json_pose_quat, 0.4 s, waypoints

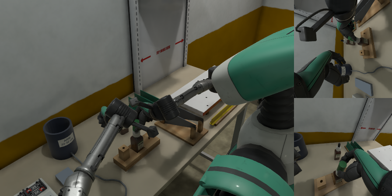R 493 -58 145, 38 20 -90, 66 -74 11, 23, tips 16 28 125, 24 66 125, 7 66 125, -10 41 61, -22 40 56. L 492 95 208, 44 23 -87, -49 87 -1, 40, tips 15 -19 124, 24 -74 125, 7 -74 125, -10 -40 66, -21 -39 59. Base. Camera 13 514 767, 50 -66 -56, -81 -58 -3
{"right": {"position": [0.493, -0.058, 0.145], "rotation": [0.026, -0.907, -0.358, -0.218], "gripper": 0.023, "thumb": [0.016, 0.028, 0.125], "index": [0.024, 0.066, 0.125], "middle": [0.007, 0.066, 0.125], "ring": [-0.010, 0.041, 0.061], "little": [-0.022, 0.040, 0.056]}, "left": {"position": [0.492, 0.095, 0.208], "rotation": [0.249, -0.244, 0.935, 0.059], "gripper": 0.040, "thumb": [0.015, -0.019, 0.124], "index": [0.024, -0.074, 0.125], "middle": [0.007, -0.074, 0.125], "ring": [-0.010, -0.040, 0.066], "little": [-0.021, -0.039, 0.059]}, "base": [0.000, 0.000, 0.000]}

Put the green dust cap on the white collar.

{"right": {"position": [0.493, -0.056, 0.148], "rotation": [0.026, -0.908, -0.359, -0.216], "gripper": 0.008, "thumb": [0.015, 0.033, 0.124], "index": [0.024, 0.063, 0.125], "middle": [0.007, 0.064, 0.125], "little": [-0.021, 0.040, 0.056]}, "left": {"position": [0.493, 0.095, 0.209], "gripper": 0.039, "thumb": [0.015, -0.019, 0.125], "index": [0.023, -0.073, 0.125], "little": [-0.021, -0.040, 0.059]}}
